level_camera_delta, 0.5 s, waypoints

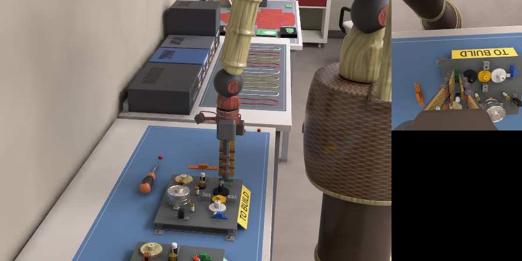R 89 777 1452, 0 100 0, -15 0 -99, 11. Base. Camera 847, 0 41 91, 100 0 0

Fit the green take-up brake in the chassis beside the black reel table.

R499505500500501500489 B500500500
